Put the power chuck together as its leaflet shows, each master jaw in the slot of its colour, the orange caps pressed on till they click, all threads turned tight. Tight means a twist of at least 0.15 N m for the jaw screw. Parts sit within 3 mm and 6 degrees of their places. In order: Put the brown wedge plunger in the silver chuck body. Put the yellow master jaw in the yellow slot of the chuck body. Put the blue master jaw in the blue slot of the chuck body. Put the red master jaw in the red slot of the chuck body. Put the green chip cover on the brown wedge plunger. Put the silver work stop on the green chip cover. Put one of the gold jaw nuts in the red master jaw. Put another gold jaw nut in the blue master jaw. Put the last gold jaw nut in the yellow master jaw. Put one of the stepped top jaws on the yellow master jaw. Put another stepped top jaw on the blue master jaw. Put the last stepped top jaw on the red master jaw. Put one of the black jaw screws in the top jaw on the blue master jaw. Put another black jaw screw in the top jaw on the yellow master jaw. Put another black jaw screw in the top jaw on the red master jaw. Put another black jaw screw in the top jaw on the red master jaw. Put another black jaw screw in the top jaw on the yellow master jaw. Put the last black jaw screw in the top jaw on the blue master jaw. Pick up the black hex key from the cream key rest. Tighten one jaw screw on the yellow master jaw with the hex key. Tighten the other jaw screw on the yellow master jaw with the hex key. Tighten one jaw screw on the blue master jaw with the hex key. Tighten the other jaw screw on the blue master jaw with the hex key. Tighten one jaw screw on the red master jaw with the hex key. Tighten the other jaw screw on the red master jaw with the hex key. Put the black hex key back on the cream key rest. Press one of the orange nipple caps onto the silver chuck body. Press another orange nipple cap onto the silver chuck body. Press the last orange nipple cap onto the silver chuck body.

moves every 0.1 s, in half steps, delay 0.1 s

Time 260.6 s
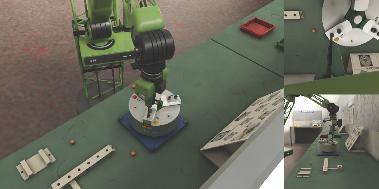C546 R509663392500600500550500586006e472552491

R502500502500420500500
R500500502500418500500
R500498502500418500500
R500498502500420500500
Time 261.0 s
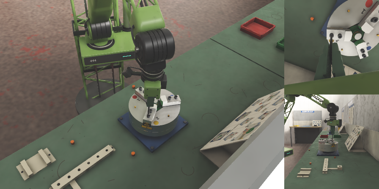C546 R510662393500600500492500600006e472552491

R500500502500420500500
R500500502500418500500
R500500502500418500500
R498500502500420500500
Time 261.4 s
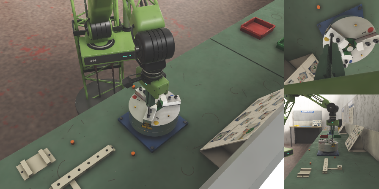C546 R510662393500600500437500577006e472552492

R498500502500420500500
R498500502500418500500
R498500502500418500500
R498498502500418500500
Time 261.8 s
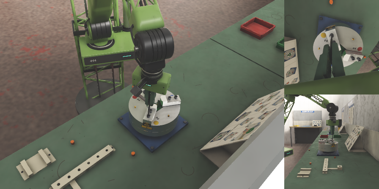C546 R509663394500600500404500528006e471551492

R498500500500418500500
R498500500500420500500
R498500500500420502500
R498500500500418502500
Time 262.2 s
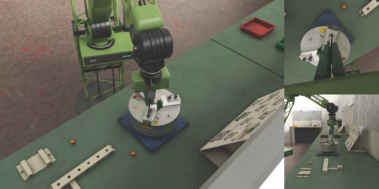C546 R509662394500600500405500468006e471551492

R498500500500418500500
R496500497500420500500
R498500498500420500500
R500500498500418500500
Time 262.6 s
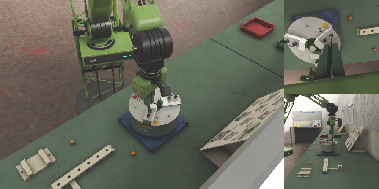C546 R508662393500600500440500420006e471551492

R498500498500418500500
R498500498500418500500
R500500498500418500500
R500500498500418500500
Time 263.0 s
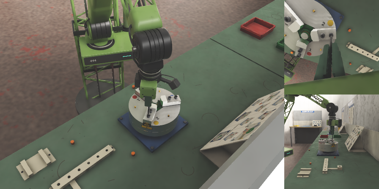C546 R508663393500600500497500400006e471551492

R500498498500420500500
R500498498500420500500
R502500498500418500500
R502500498500418500500
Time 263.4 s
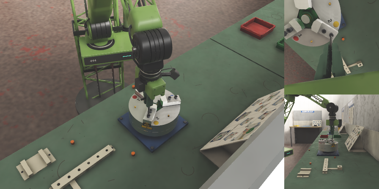C546 R508662393500600500554500416006e471552491

R502500498500420500500
R500502498500432500500
R500508498500462500500
R500512500
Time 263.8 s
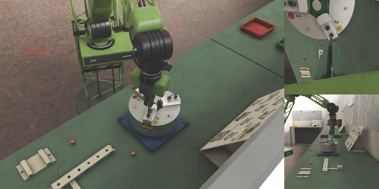C546 R508663392500600500589500455006e471552491

R500512500
R500510500
R500510500500500500500
hold
hold
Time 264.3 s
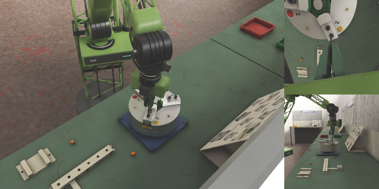C546 R508664392500600500590500457006e471552490

R500506500
R500502500
R502502500
hold
R502502500
R502500500
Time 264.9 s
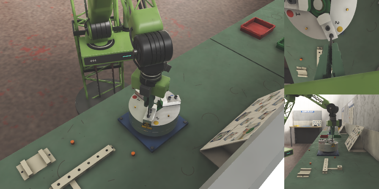C546 R509664392500600500590500457006e471552491

R502502500
R500506500
R498506500
hold
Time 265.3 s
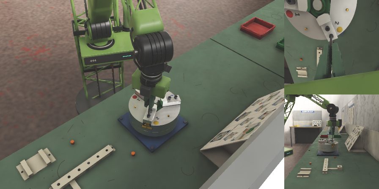C546 R509665392500600500590500457006e472553490

hold
hold
R500500500500532500500
R498500502500566500500
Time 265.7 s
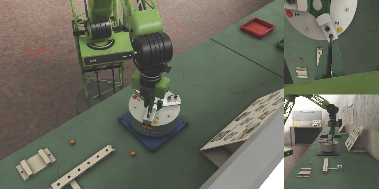C546 R509665392500600500589500454006e471553490

R498500502500580500500
R500500502500580500500
R500500502500580500500
R500500502500582500500
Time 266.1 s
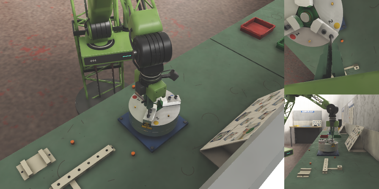C546 R508665393500600500549500413006e471552490

R500500502500582500500
R500500502500580500500
R501500504500580500500
R502500502500580500500
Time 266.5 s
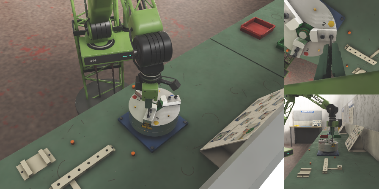C546 R508665393500600500491500400006e471552491

R502500502500580500500
R502500502500582498500
R502500502500582498500
R502500502500580500500
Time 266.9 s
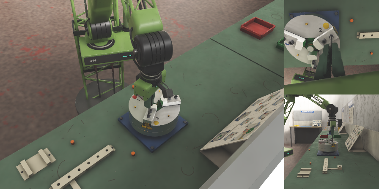C546 R508665394500600500436500423006e471552491

R502500502502580500500
R502500500500580500500
R502500500500580498500
R504500501500582500500
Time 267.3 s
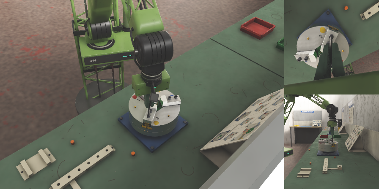C546 R509665394500600500404500473006e472552491

R502500500500582500500
R502500500500580500500
R502500500500580498500
R502500498500582498500
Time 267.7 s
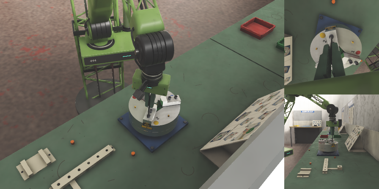C546 R509665394500600500405500532006e472552491

R502500498500582500500
R502500498500580500500
R502500498500580500500
R500500498500580500500
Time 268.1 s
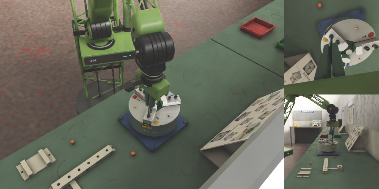C546 R510665394500600500440500580006e472552491

R500500498500580500500
R500500498500582500500
R500500498500582500500
R500500498500580500500
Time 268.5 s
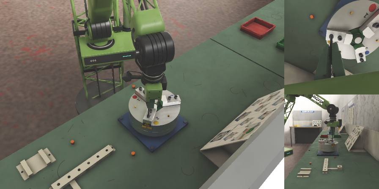C546 R510665393500600500497500600006e472552491

R500500498500580500500
R498500498500580500500
R498500498500580500500
R498500498500582500500
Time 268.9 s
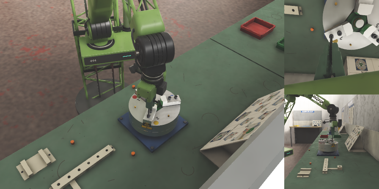C546 R510665393500600500553500585006e472553490

R498500498500580500500
R500496500500548500500
R500492500500508500500
R500488500500492500500
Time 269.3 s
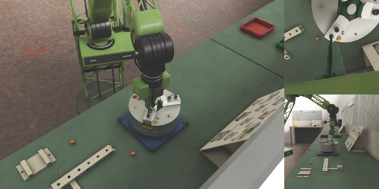C546 R509665392500600500584500554006e472553490

R500486500500492500500
R502490500500472500500
R502496500500440500500
R502500500500424500500
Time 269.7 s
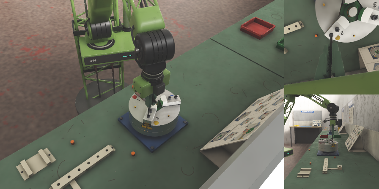C546 R510663392500600500574500568006e472552491

R502500502500420500500
R502500502500418500500
R500500502500418498500
R500500502500420498500
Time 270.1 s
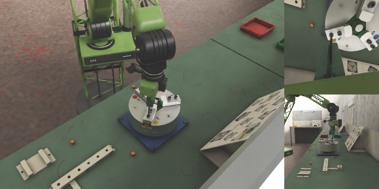C546 R510663393500600500522500598006e472552491

R500500502500420500500
R500500502500418500500
R500500502500418500500
R498498502500420500500
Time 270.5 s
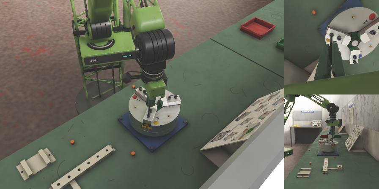C546 R510663393500600500463500593006e472552491

R500498502500420500500
R498500502500418500500
R498500502500418500500
R498500502500418500500
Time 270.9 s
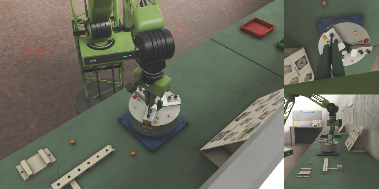C546 R509663394500600500416500555006e472552492

R498500502500420500500
R498500500500420500500
R498500500500418500500
R498500500500418500500
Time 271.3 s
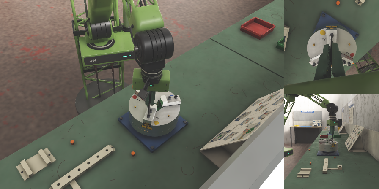C546 R509663394500600500400500498006e471552492

R498498500500418500500
R498500500500418500500
R498500500500420500500
R498500500500420500500
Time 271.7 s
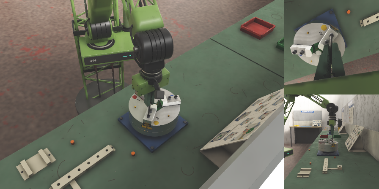C546 R509663394500600500419500441006e471552492

R498500498500418500500
R498500498500418500500
R498500498500420500500
R500500498500420500500
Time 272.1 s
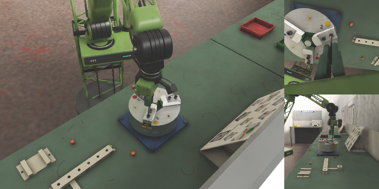C546 R508663393500600500467500406006e471552492

R500500498500418500500
R500498498500418500500
R500498498498418500500
R501502496500418500500
